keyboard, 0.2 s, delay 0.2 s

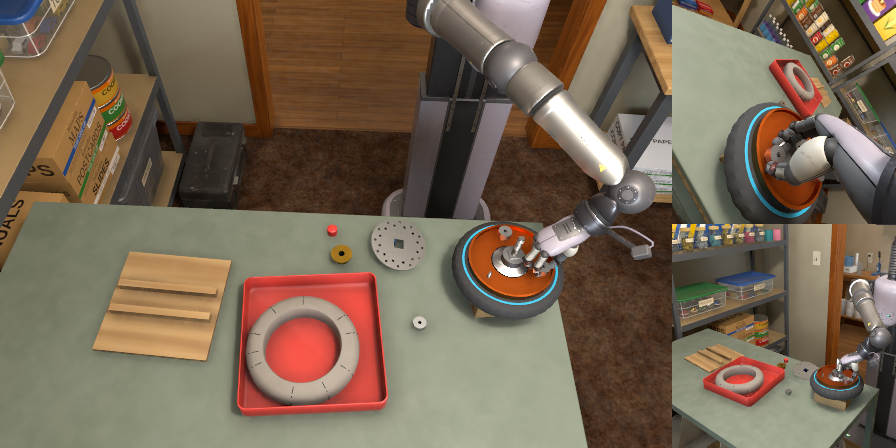R 377 862 518, 0 100 -1, -98 -1 -21, 19, tips 10 22 104, 21 53 105, 5 55 106, -8 36 47. Base. Camera 984, 0 81 58, 100 0 0

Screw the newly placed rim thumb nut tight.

> q11 z8 thumb 0 -1 0 index 0 1 0 middle 0 1 0
